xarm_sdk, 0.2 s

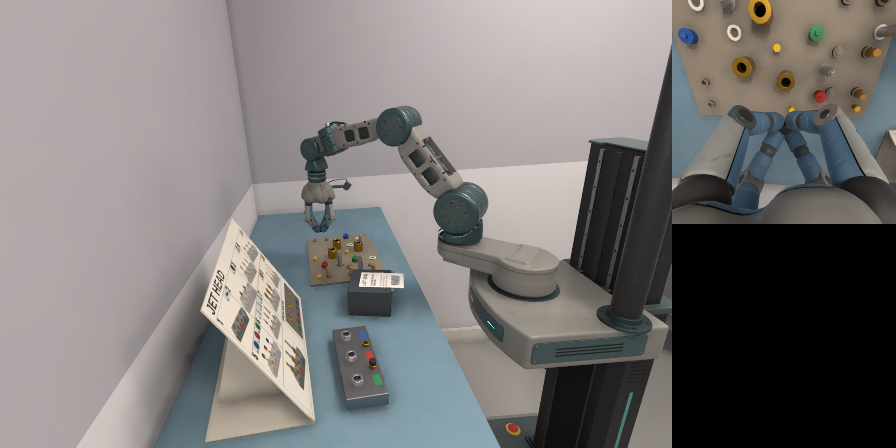R 544 -392 126, 2 -2 -100, 66 75 0, 8, tips 0 -13 157, 15 0 157, 0 14 157, -12 0 157. Base. Camera 521 764 568, -3 -94 -35, -100 5 -6
arm.set_servo_cartesian([544.0, -392.4, 126.4, -179.8, 1.7, 138.6])
arm.set_gripper_position(44)
arm.move_thumb(0.0, -13.1, 156.9)
arm.move_index(15.3, 0.0, 156.7)
arm.move_middle(0.0, 14.1, 157.1)
arm.move_ring(-12.1, 0.0, 157.1)
base.move(0.0, 0.0, 0.0)

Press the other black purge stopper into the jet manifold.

arm.set_servo_cartesian([533.9, -334.8, 127.3, -179.8, 1.5, 138.6])
arm.set_gripper_position(0)
arm.move_thumb(0.0, -4.5, 152.4)
arm.move_index(1.7, 0.0, 149.3)
arm.move_middle(0.0, 0.2, 149.5)
arm.move_ring(2.1, 0.0, 148.9)
base.move(0.1, 0.0, 0.0)
